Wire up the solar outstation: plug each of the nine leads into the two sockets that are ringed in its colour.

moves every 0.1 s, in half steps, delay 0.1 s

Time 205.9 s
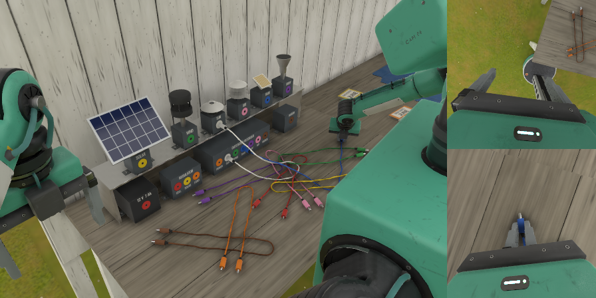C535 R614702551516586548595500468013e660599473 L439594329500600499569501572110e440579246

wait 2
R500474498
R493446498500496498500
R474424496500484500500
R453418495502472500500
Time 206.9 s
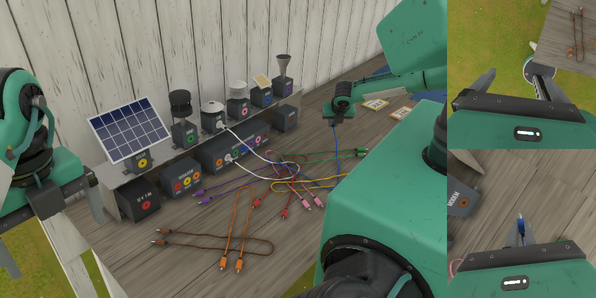C535 R596680549500586551600500501013e665596471 L439594329500600499569501572110e440579246

R377454488504440501500e464486522 Le499502502
R379456486502440501500
R383456486503446503500
R393458486503452503500
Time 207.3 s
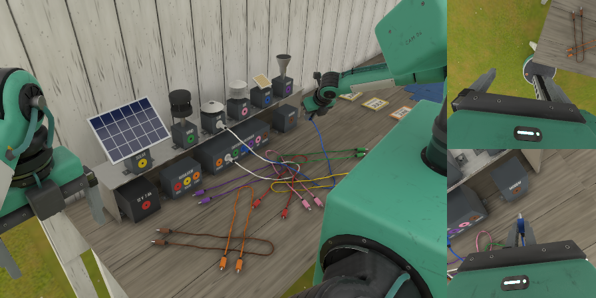C535 R570670547477584548590500543013e657593475 L439594329500600499569501572110e440579246

R411460490502462501500
R425462496500470502500
R444468506500480502500
R460474514500488502500e464486513
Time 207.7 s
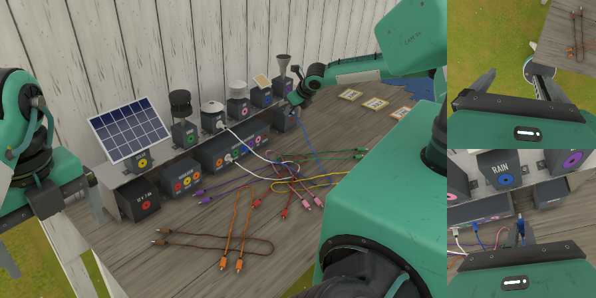C535 R552663546464584542576500565013e649592479 L439594329500600499569501572110e440579246

R477484514
R486492510
R496498507
R497498503
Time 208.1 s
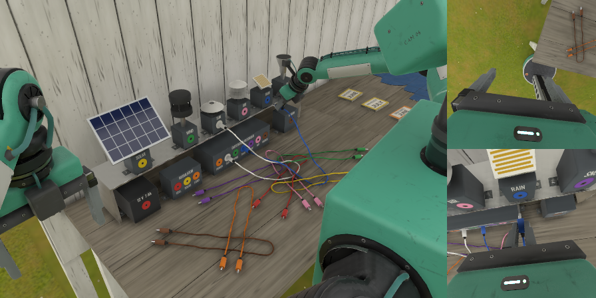C535 R547660549463583541574500567013e645590480 L439594329500600499569501572110e440579246

R500498500
hold
hold
hold
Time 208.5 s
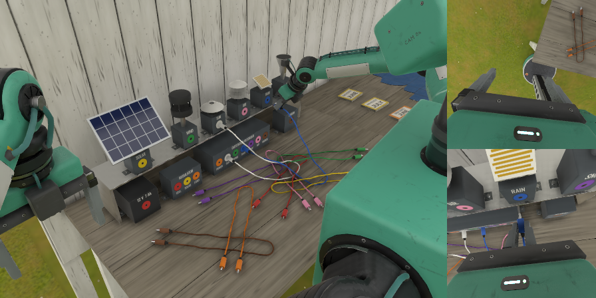C535 R546660549462583541574500567013e644590481 L439594329500600499569501572110e440579246

R496492516
R489488530502500500500
R483488531
R483496521
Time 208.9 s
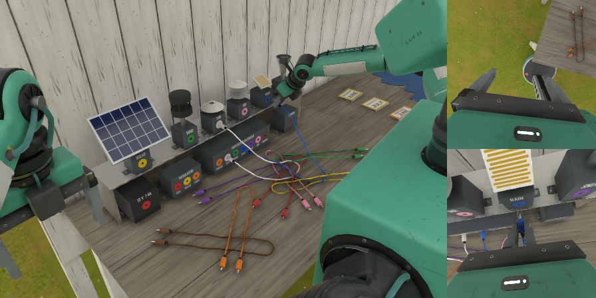C535 R544659554463583541574500567013e640590482 L439594329500600499569501572110e440579246

R487496514
R490496511
R487498514503500503500
R486500516505500503500
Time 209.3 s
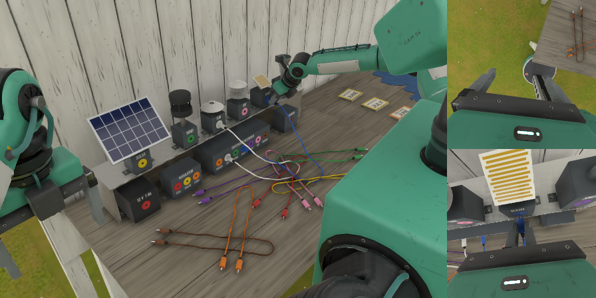C535 R541659558462583542574500567013e636590483 L439594329500600499569501572110e440579246

R487498514497500495500
R487496516489500490500
R486500516500502500500
R489502513513500511500e504500499
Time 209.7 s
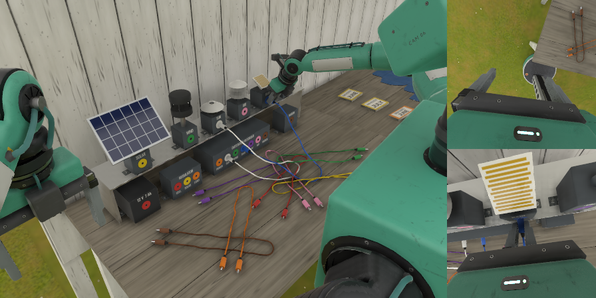C535 R540659559466586539574500567013e632590484 L439594329500600499569501572110e440579246

R491502513510500508500
R492500510500500500500
R497500503502500501500
R501500498508500506500
